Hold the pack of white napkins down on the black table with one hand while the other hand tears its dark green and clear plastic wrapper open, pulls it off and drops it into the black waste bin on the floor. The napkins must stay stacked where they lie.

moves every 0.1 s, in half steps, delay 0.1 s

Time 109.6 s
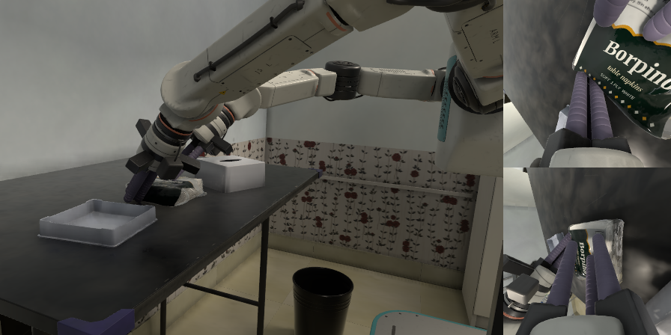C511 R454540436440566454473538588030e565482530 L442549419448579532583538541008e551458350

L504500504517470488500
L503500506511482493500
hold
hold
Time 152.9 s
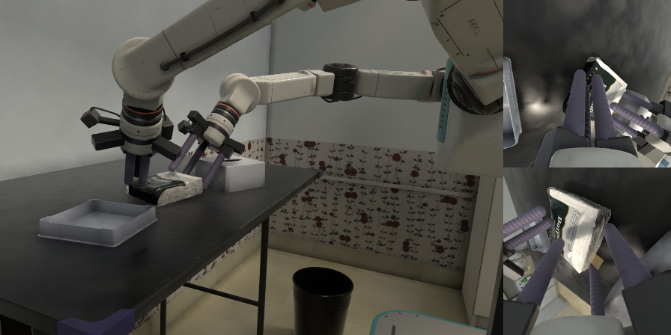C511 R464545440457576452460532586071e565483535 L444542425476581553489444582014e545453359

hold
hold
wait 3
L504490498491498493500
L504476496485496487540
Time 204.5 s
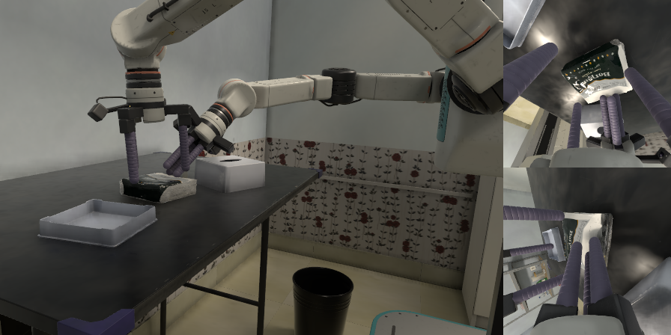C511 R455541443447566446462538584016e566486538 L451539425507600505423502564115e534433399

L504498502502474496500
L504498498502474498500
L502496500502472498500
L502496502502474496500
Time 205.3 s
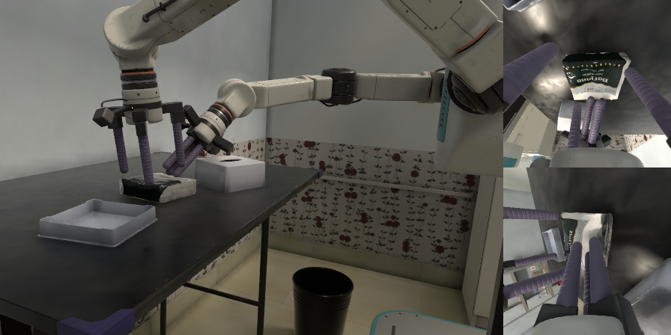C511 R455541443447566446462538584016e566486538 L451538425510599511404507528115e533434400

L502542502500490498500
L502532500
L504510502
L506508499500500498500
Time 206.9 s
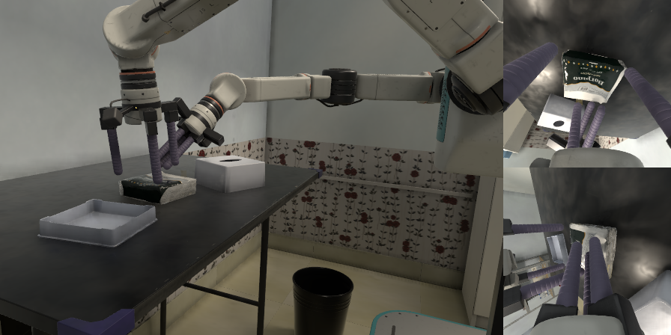C511 R449538445447566447462538584016e565487532 L451539425508599512400508503115e534433399

R504512502 L500510502498488500500
R502510502 L502524500
R502510500 L502526502
R504506502 L504520502
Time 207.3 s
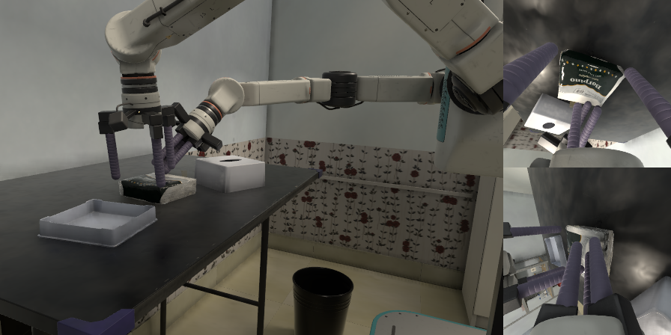C511 R448541445447566447462538584016e565489532 L450542425507599511400508495115e532436397

L504514502
L502510500
hold
hold
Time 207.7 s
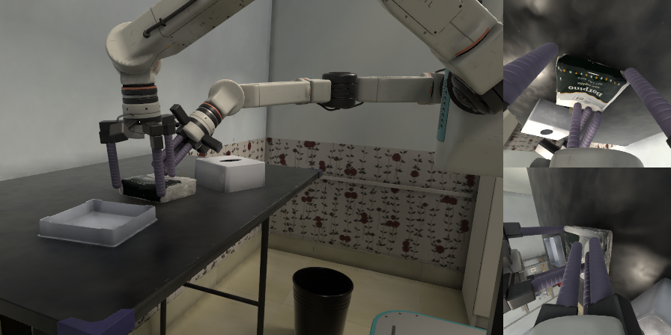C511 R448541445447566447462538584016e565489532 L450545425507599511400508496115e532437397

hold
L502508502
L502514504500500500496
L504516502498500502500
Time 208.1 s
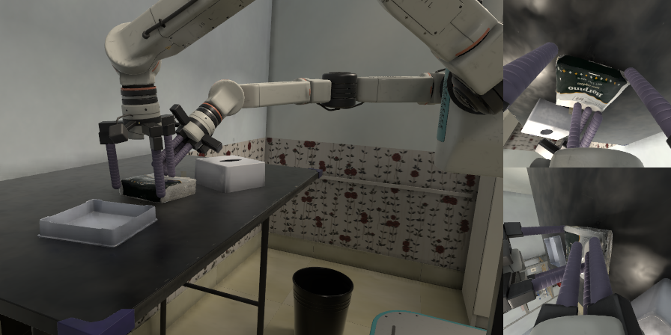C511 R449541445447566447462538584016e565489532 L450546426507599512400508496115e531438396

L504520502496498502490
hold
L502520496494500501492
L499520494494500501500
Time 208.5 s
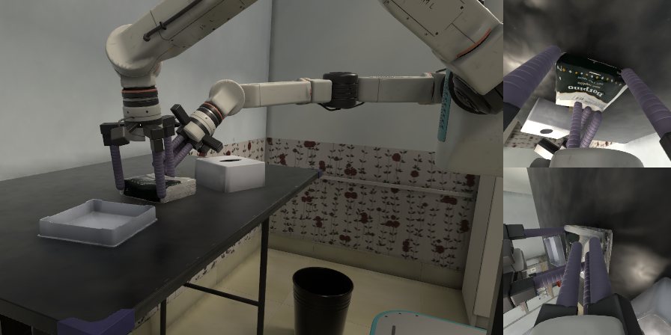C511 R449541445447566447462538584016e565489532 L451546426507599514400508495102e531438396

L499520492494500501490
L499520490
L501520490494498503500
L501520492
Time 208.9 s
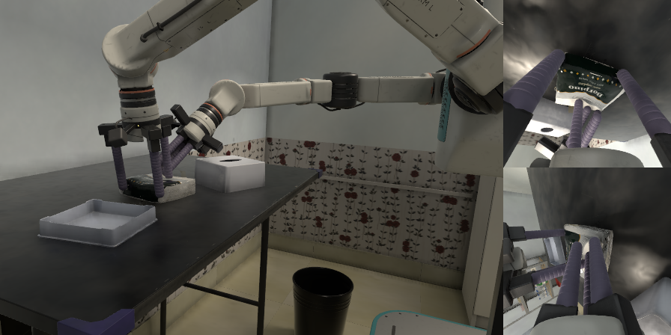C511 R449541445447566447462538584016e565489532 L450546426509598516401509496093e531440395

hold
hold
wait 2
L499512492494500501492
L499508492500502498490
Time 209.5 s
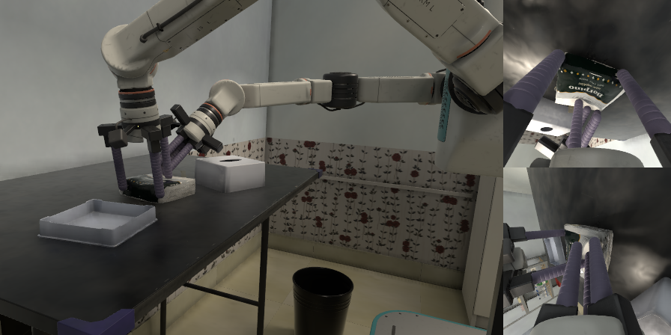C511 R449541445447566447462538584016e565489532 L450546426509598517401510495093e531440394

L502504496502502498500
L502500496500500500490
L502496498500500500490
L502496498502500500492
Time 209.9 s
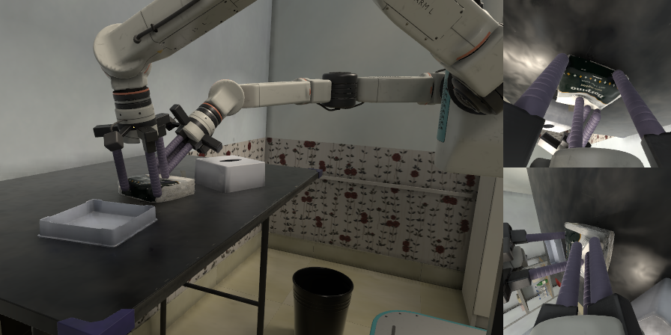C511 R449541445447566447462538584016e565489532 L450545425511597520401512496076e530441393

L502498500504500498500
L502498500504500498492
L500498500504500500500
R504502498 L500498500504500500493
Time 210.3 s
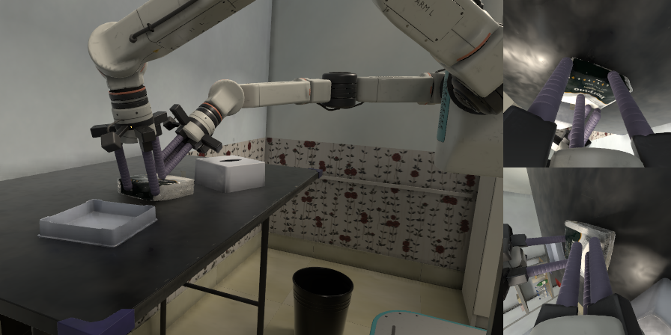C511 R448541445447566447462538585015e565489532 L450545424513596523401514496063e530443391

L500498500504500498500
L502500502506500497500
L500500502
L502498502
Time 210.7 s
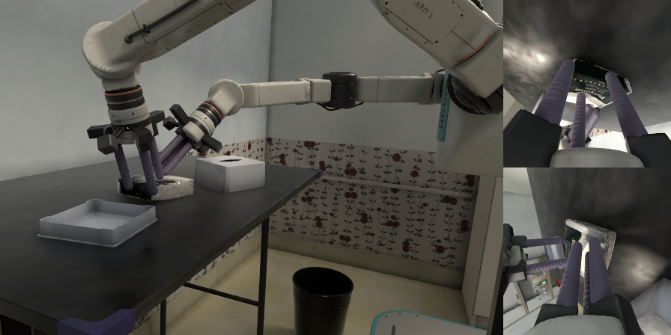C511 R448541445447566447462538585015e565489532 L450545424515595526401516497057e530445390

hold
hold
R504498502 L502498500
hold
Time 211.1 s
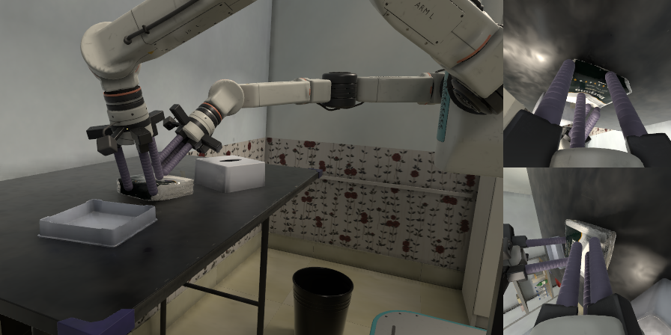C511 R448541445447566447462538585015e565489532 L450545424515595526401516497057e530444390

hold
hold
hold
R504484500 L502478500500500500505
R504472500 L500462500
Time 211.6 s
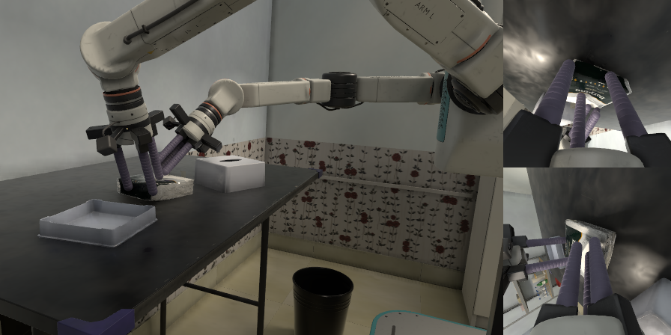C511 R448540445447566447462538585016e565488532 L449544423515595527401516497057e530444390

R512472497502500500500 L502464500
R521480492504500498500 L502478502498502500500
R533490485504500496500 L491488513498514504500
R544496479506500495500 L481494526497526508500
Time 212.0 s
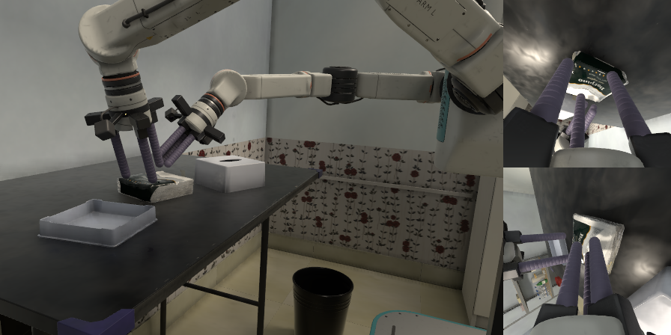C511 R452536443448568448463537585016e565484534 L448538424515596525401515502062e530442391

R546498479506500495500 L477498532497532510500
R542498482506500495500 L475496533497532510510
R531502487 L475496531497532510500
R519506492502500498500 L475496533497532510523
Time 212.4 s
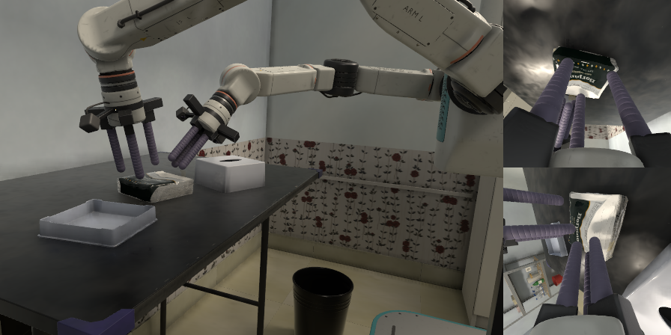C511 R460536439450571451464535587016e566479535 L442538431513597520404508526072e526446399

R510512497 L475496531497532510500
R506518497 L477496532497532512500
R504518500 L477496531497532512500
R504512502 L477496529497530510500
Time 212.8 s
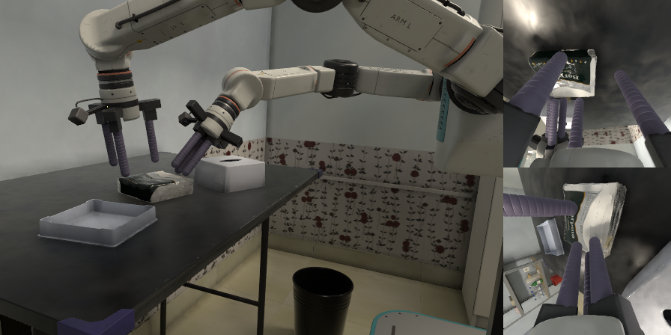C511 R461540438451572451465535587016e565480535 L436538438510598515413501549085e524449406

R504510502 L488510519499518506500
R502508502 L499522506
R502508502 L502524498
R504510500 L502518500
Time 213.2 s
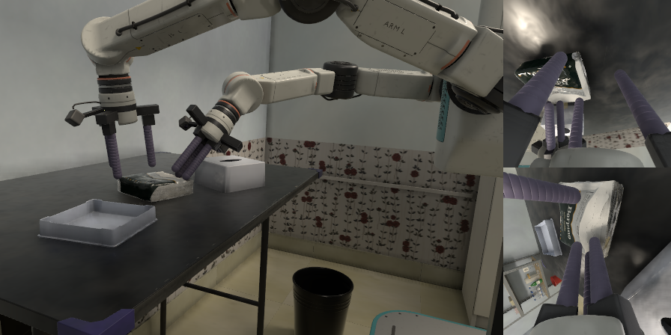C511 R461542438450572451465535587015e565481535 L434542440508599513417499556085e522452409

L502512502
L502508502
hold
hold
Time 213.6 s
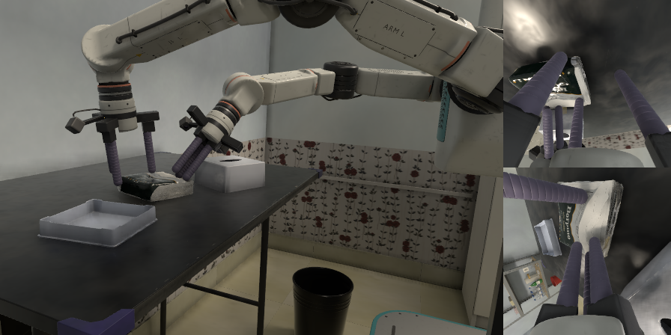C511 R461542438450571451465535587015e565482535 L434544440508599513417499555085e521454409

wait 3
L502500500
L502500498
hold
hold
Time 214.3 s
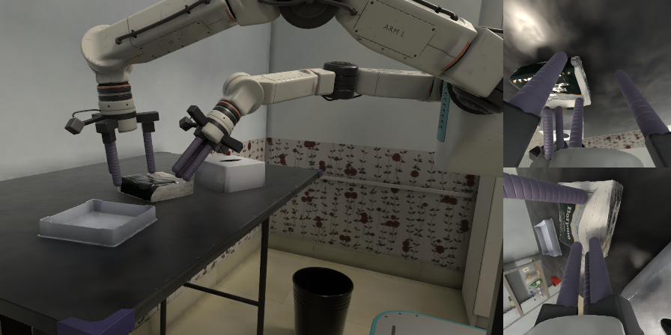C511 R461542438450571451465535587015e565482535 L434544440508599513417499555085e521454409

hold
R502510502 L500506502506498499500
R502512502 L500512502510494499495
R502516500 L498516500505494506500
R502518500 L498518500497496514493e507482493
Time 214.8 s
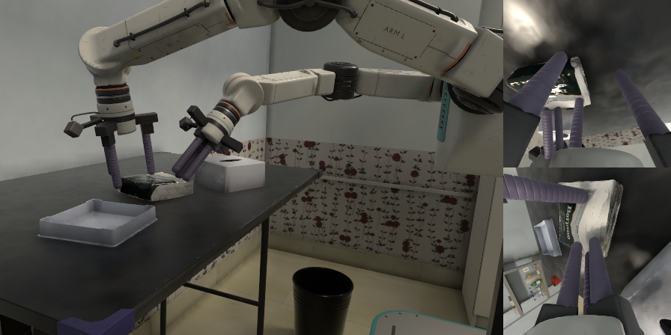C511 R461542439450571451464535587015e565482535 L434545440508598518415497553082e521455406

L498524498492498517500e506482495
L493532495491500515500e502492500
L491538493491500513500e504496500
L493542493491498513491
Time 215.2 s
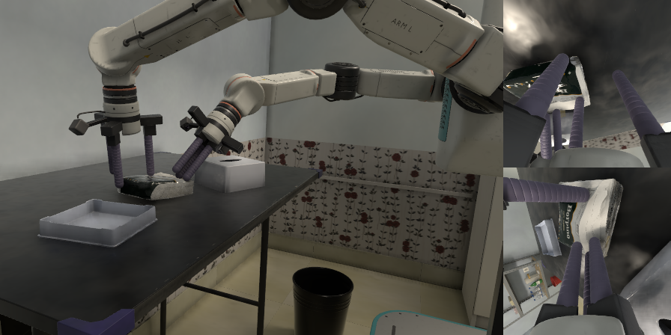C511 R461542439449571451464535587015e565483535 L434545441500599517415491553079e523451405

L493544489
R502518498 L490544485493498511492
L490544483493498511500
L492544483493498511491
